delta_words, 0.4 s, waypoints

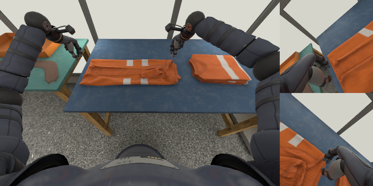R 216 373 571, 0 100 -8, 0 8 100, 20, tips 15 29 124, 24 64 125, 6 64 125, -10 40 66, -22 39 59. L -375 362 524, -1 100 -9, -1 -9 -100, 21, tips 15 -29 124, 24 -65 126, 6 -65 125, -10 -40 66, -21 -39 60. Base. Head 0 55. Camera 1315, 0 82 57, 100 0 0

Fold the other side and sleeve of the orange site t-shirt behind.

R left 8 down 7 near 9 tipaway 3 ccw 1 open 14t500493500i500507500m500507500r500500500l501500500 L right 0 tipaway 0 close 1t500500500i500500500m500500500r500500500l500500500 B500500500
